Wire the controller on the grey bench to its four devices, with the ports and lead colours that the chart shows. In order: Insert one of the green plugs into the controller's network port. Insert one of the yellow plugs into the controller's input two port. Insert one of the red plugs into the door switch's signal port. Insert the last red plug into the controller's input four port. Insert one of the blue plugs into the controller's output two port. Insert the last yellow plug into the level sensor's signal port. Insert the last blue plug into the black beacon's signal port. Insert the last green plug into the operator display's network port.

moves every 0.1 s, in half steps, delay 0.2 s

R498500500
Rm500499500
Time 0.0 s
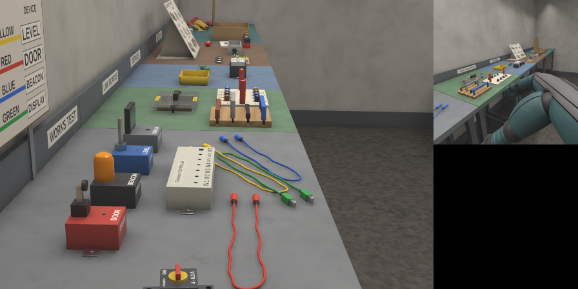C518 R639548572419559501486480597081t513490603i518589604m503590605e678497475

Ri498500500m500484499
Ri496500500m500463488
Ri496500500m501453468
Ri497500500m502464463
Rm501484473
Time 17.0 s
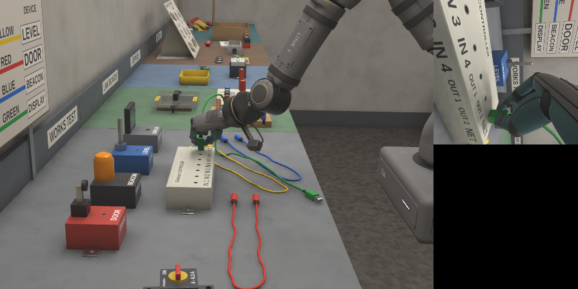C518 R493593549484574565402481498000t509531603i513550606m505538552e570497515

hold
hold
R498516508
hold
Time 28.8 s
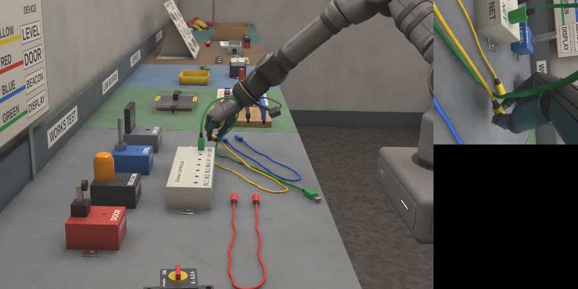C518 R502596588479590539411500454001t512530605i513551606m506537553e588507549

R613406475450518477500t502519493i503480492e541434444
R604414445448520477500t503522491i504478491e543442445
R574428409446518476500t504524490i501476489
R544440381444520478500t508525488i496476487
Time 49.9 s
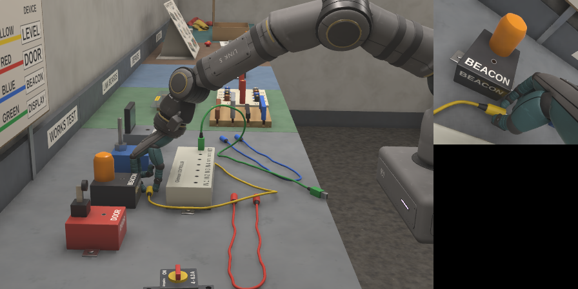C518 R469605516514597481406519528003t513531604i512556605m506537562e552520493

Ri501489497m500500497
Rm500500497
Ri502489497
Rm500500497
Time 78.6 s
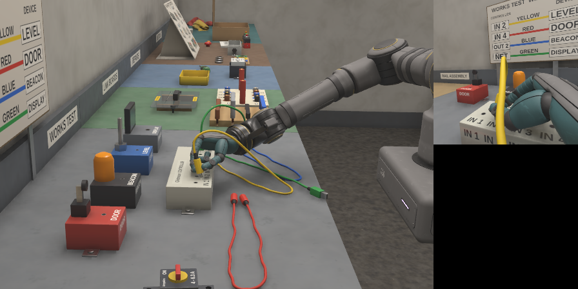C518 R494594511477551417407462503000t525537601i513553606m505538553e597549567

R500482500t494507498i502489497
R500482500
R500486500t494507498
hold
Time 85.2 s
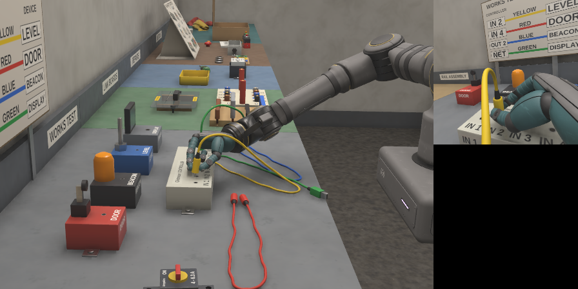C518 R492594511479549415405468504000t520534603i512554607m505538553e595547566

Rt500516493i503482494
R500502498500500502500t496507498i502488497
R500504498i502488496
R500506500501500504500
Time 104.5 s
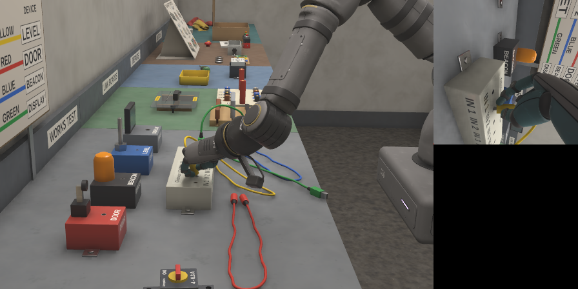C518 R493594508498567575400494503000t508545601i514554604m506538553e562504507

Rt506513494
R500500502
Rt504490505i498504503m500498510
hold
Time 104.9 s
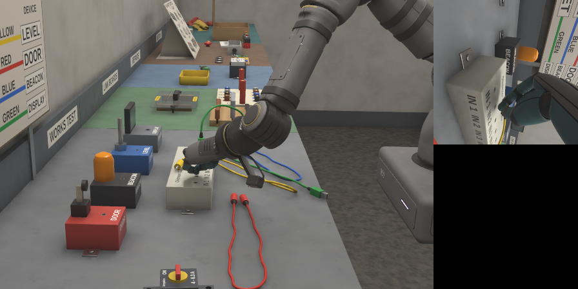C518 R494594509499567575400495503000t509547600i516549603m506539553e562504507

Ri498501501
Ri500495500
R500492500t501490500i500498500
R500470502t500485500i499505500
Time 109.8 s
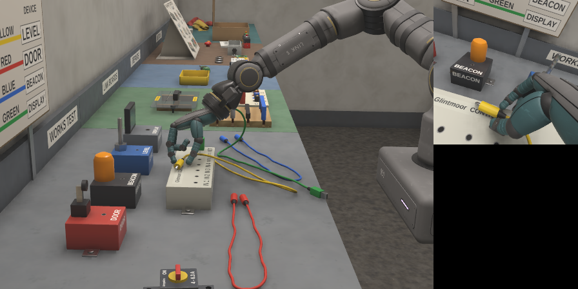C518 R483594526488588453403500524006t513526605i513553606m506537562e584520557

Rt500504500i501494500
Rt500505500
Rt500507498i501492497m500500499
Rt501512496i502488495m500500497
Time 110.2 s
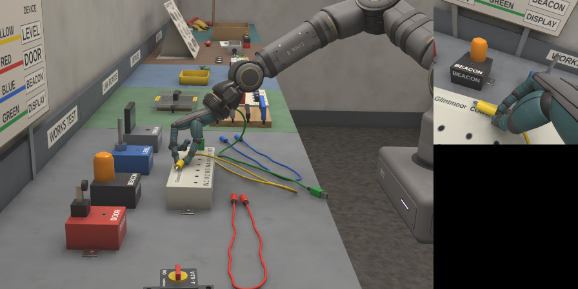C518 R484594526488588453403500524000t513530605i514548606m506537562e585520557

hold
Rt501512496i502488496m500500497
Rm500500497
hold
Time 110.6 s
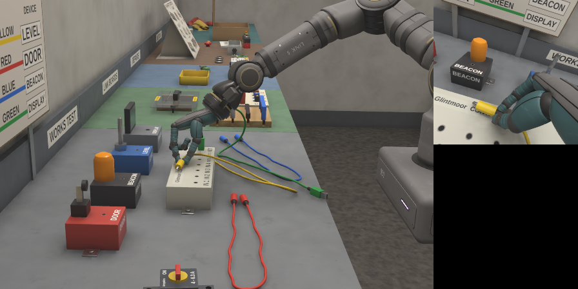C518 R484594526488588453403500524000t513531604i514546605m506537559e585520557

hold
Rm500500497
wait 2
Rt502512496m500500498
hold
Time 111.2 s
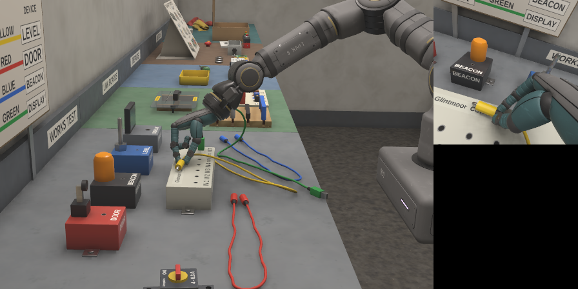C518 R484594526488588453403500524000t512531605i514546606m506537555e585520557

hold
R500474500i502489496m500501499
R500448500504500499500
R499424496524496496500
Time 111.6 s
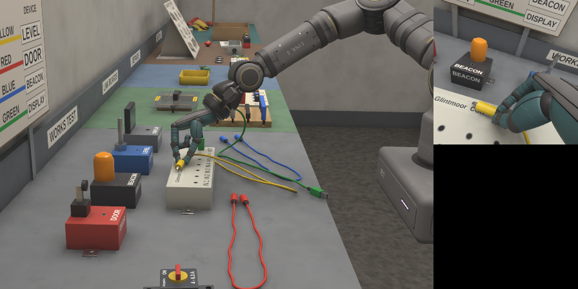C518 R484594526488588453403500524000t513531605i514546606m506537553e585520557

R500414492544492490500
R500410484561490486500e487390404
R501412480569490486500
R504416476571490487500
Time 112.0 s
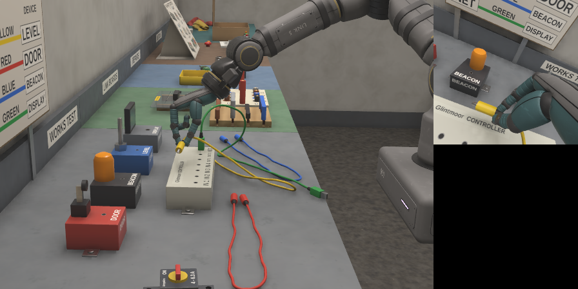C518 R484581526494595471402500520000t513531605i514546606m506538553e585508548

R507424471573490487500t502511496i502490496
R514434462573490489500
R518448451573490489500t502512496i502489496
R523472440572490491500t501514494i501486494
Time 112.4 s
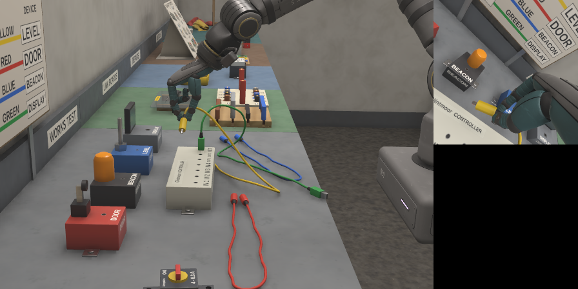C518 R485568523502599512401500514000t513531604i514546606m506538553e583494531

R527500434572490493500t502516494i502484493
R525532440572490493500t502514495i503486494
R521556450571490495500t501510496i502490496
R514574462571490497500
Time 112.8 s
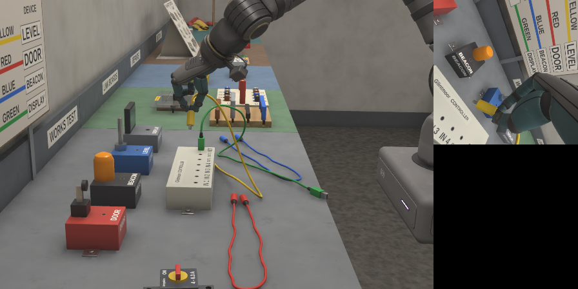C518 R490566514504586551400500508000t513531604i514546605m506538553e579491518

R509582473566490498500
R504578483546492499500
R502566492525496500500
R500542498
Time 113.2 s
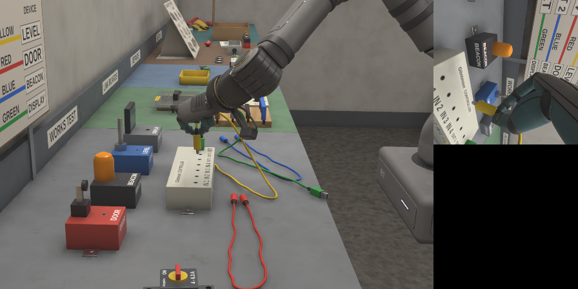C518 R491578509503560580400500503000t513531604i514546605m506538553e566500511

R501522502
hold
hold
hold
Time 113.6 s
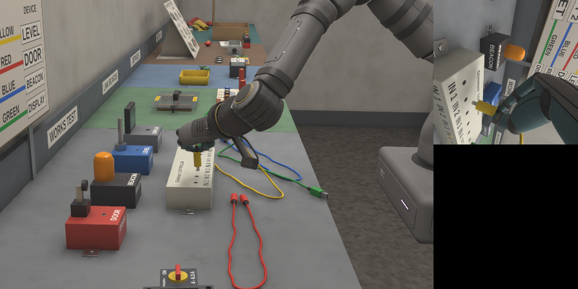C518 R492583509502557582400500503000t513531604i514546605m506538553e563503510

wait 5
R501504502505500505500
R501510502510500511500
R502516500513500514500
R500516500512500511500
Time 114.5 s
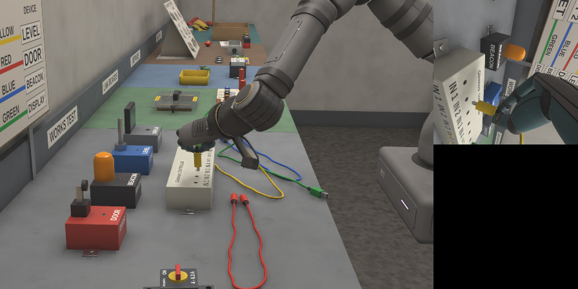C518 R492583509501557582400498503000t513531604i514546605m506538553e562504510

R500516500
R501514502503500503500
R500510502
hold
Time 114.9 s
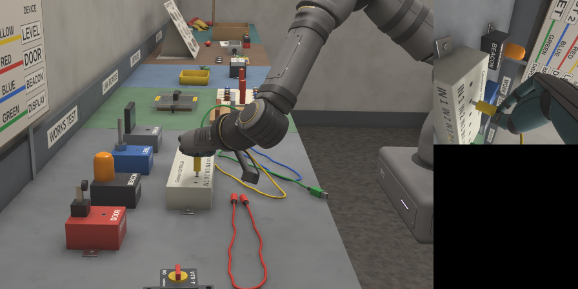C518 R492586509498552586400492502000t513531604i514546605m506538553e560506508

Rt503512497i502489496
Rt503514495i502486494
Rt504516494i503484493
Rt504518493i504482492
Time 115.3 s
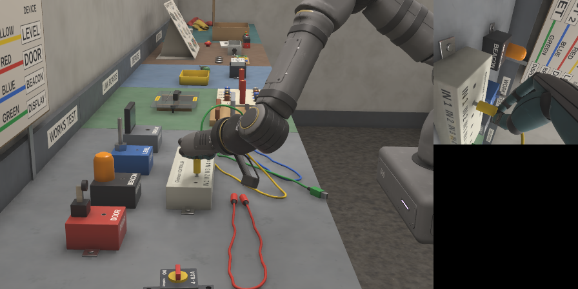C518 R492587509498551586400492502000t512531604i514547605m506538553e559507508

R502504500t504522490i504478489
R502506500t505523489i505477488
R502508500
R501510502t505522490
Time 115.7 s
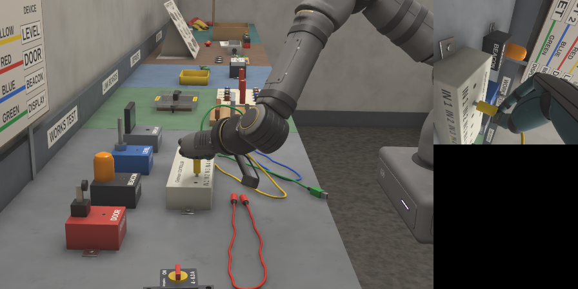C518 R492587509498551586400492502000t512532604i514546605m506538553e559507508

R501512502
R501514502
Re494508507
hold
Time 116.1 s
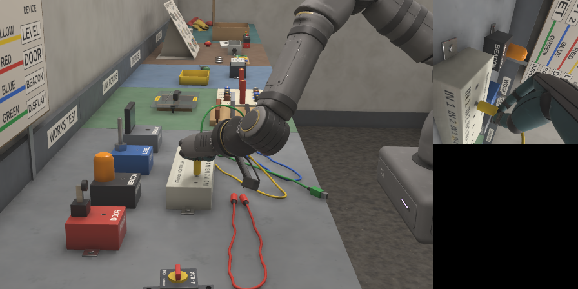C518 R492588509497551586400491502000t512532604i514546605m506538553e559507507

R501510502
hold
hold
R502512500
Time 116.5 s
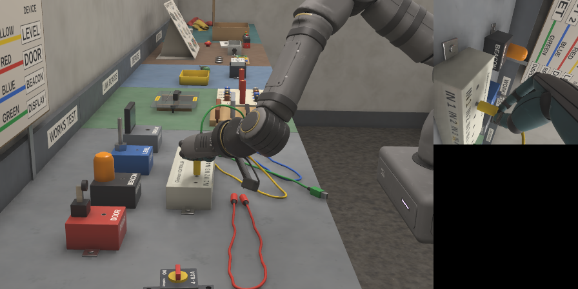C518 R492588509497551586400491502000t512532604i513547605m506538553e559508508

R501514502
R501516502
R501518502
R501520502
R501520502t504522490i505476488
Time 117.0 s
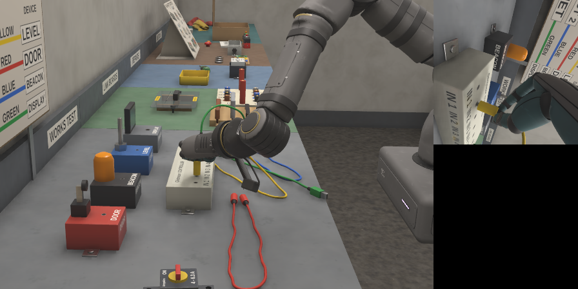C518 R492588509497551586400491502000t511533604i513547605m506538553e558508508

R501520502
hold
hold
R501508502
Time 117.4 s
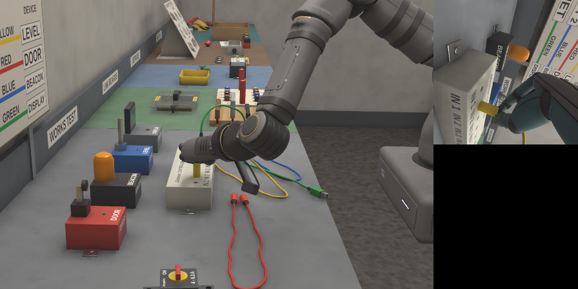C518 R492589509497551586400491502000t510533604i513547606m506538553e558509508

R501502502
R501498502
R501496502
R501496502
hold
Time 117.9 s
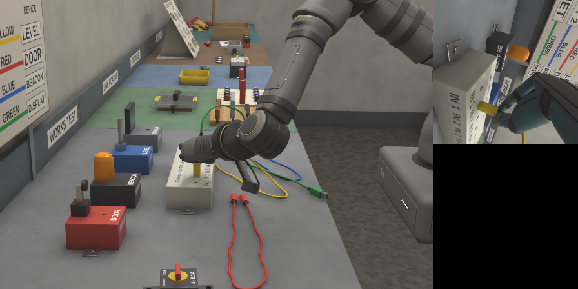C518 R492589509498551586400492502000t512533604i513547606m506538553e558508508

Rt503520491i504478489
Rt503522490i505476488
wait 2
Rt503519491i504478489
Rt502508496i502490495m500499504
Rt501494500i500504499m500497505
Rt500490501i499509500m500499505
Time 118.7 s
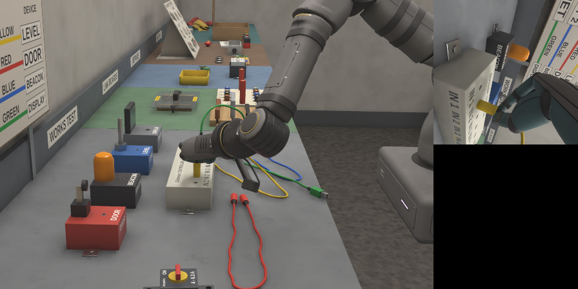C518 R492589509498551586400492502000t513533604i514547605m506538554e559508508

Rt500489501i499510500
Rt500493501m500500502
Rt500497500i500502500m499500502
hold
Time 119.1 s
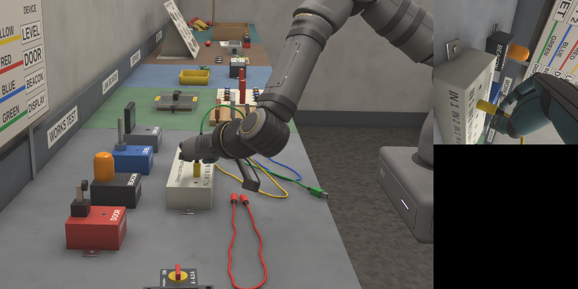C518 R492588509498551586400492502011t513523604i513557605m506536559e559508508

Ri500499500m500500502
Rm500500502
hold
Rm500501501
R500496494
R501484480
R500466467
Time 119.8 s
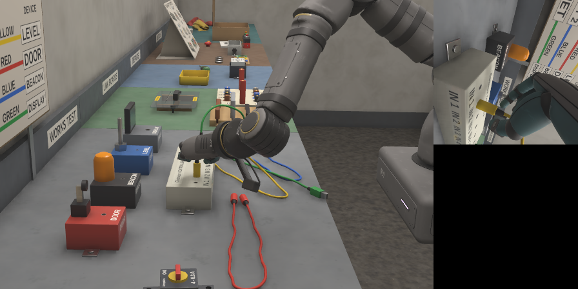C518 R492588509498551586400492502012t513522604i513557605m505536562e559508508

R502444457
R501436463
R502440476
R500456490
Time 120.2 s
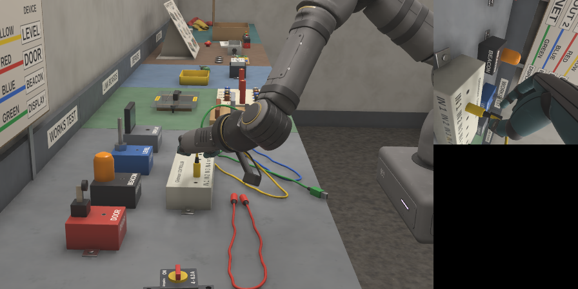C518 R492581503498551586400492502012t513522604i513557605m505537562e561505506

hold
R500490502
hold
hold
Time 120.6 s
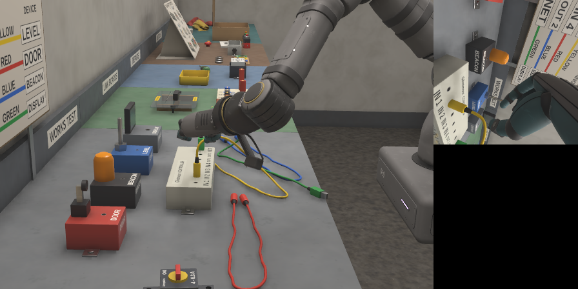C518 R492576501498551586400492502012t513522604i513557605m505537562e563502505

hold
R521496497t500501500
R542492490496500499500t500507499i500494499m500500499
R557488487482496498500t500501500i500499500m500500501e543460517
R561490488462492495500t500505499i500496499m499500500
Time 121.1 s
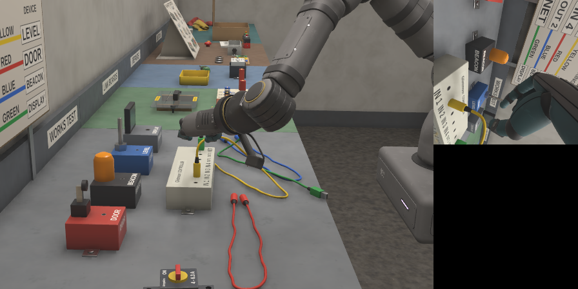C518 R495575501498552586400492502010t513524604i513556605m505537562e565501505

R558492492449488491500t501513496i502488496m500500498
R555498493441486489500t500502500i500498500m499500500
R551506494441484488500t500508498i501492498m500500499
R547516493445484488500t499491502i498508502m500500502
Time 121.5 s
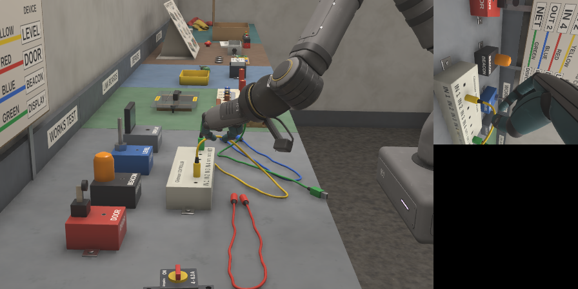C518 R505574498495571570400496497000t514533602i514547603m505537561e577491510

R536528495463490491500i499507502
R526538496479494495500
R513532497
hold
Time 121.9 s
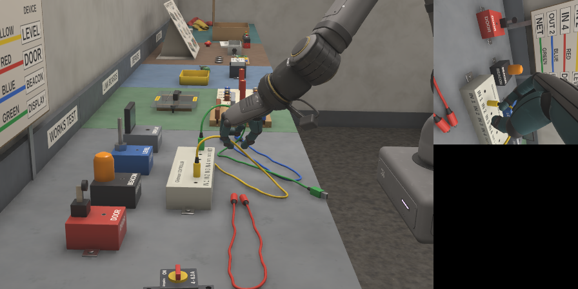C518 R511579496495586550400499491007t513525604i513554605m505537563e589485510

R500506500
hold
hold
hold
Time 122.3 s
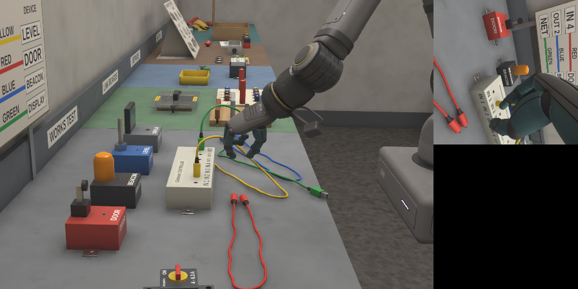C518 R512581496495587549400500491009t513524604i513554605m505537563e588486511

R505522505
R510548511500496500500
R517584515500494500500
R520602517500492500500e424548539
R519600515500492500500
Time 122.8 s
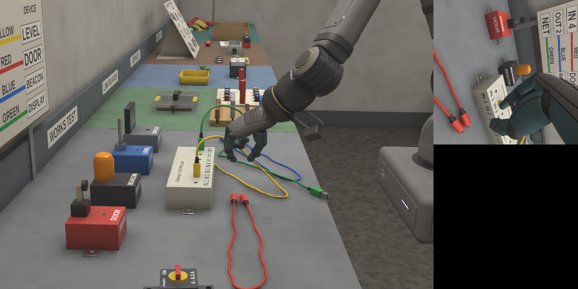C518 R513586497495587549401500490009t513524604i513554605m505537563e583488513

R513582514500494500500
R506562510
R502546507
R501528504
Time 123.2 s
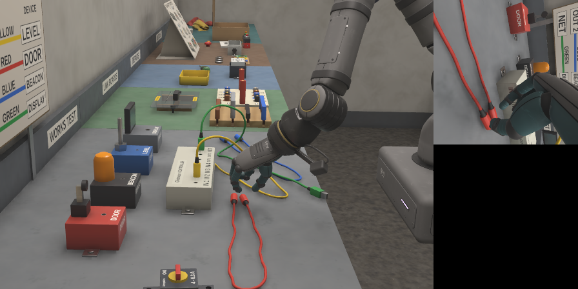C518 R516601499493587549401500486009t513524604i513554605m505537563e572496518

R501514502
hold
hold
R500502502
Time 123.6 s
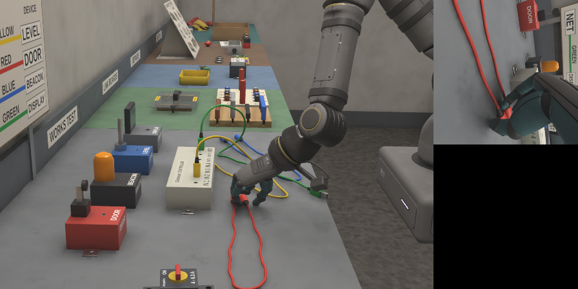C518 R516606500492587549401499485009t513524604i513555605m505537563e569499519

R500502502500500498500t500500501
hold
hold
Rt501500500
R498502501t501506500i501495500
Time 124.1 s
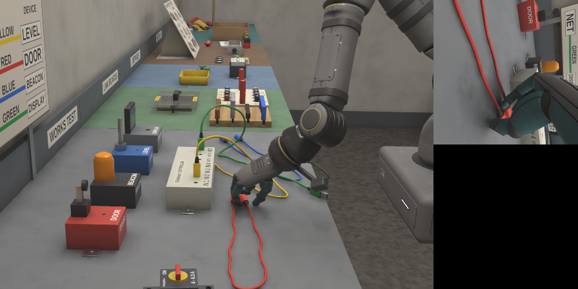C518 R516606500492586550401500485009t512524605i513555605m505537563e569499519

R496502501
R496502501t501506500i501494500
Rt500506500i500493500
Rt500506500i501493500
R499502504t500506500i501492499
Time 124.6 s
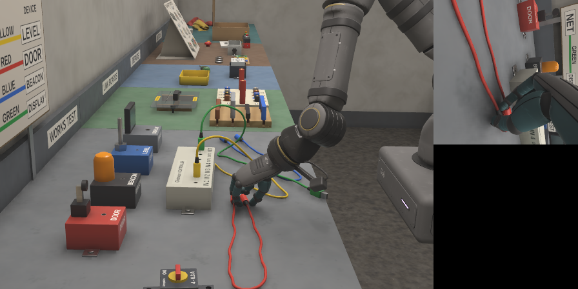C518 R515606500492586550401500485002t513529605i513551606m505537563e569499519

Rt501505498i502491497m500500499
Rt502514494i503482493m500500498
Rt503523488i505475487m500500497
Rt503526487i505473486
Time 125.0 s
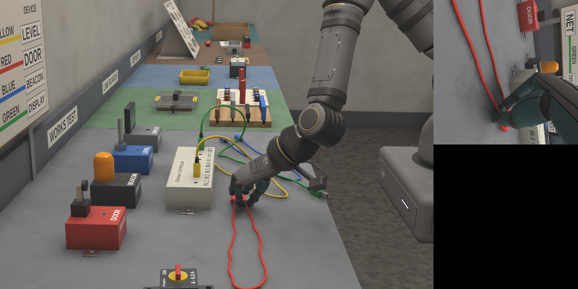C518 R515606500492586550401500485000t513532605i513548606m505537562e569499519

Rm500500497
hold
Ri505473486m500500497
hold
